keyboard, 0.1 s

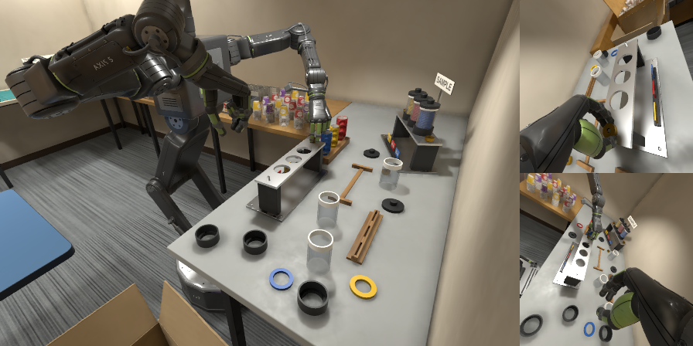R -76 210 525, -1 100 0, 80 0 60, 18, tips 15 30 124, 24 63 125, 6 63 125, -10 40 66, -21 39 60. L 180 425 921, 0 100 0, -1 0 100, 20, tips 16 -27 124, 25 -62 125, 7 -64 125, -9 -40 59, -21 -39 53. Base. Camera 573, -3 53 85, 100 6 0

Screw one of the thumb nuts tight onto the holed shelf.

R> x1 L> e5 x15
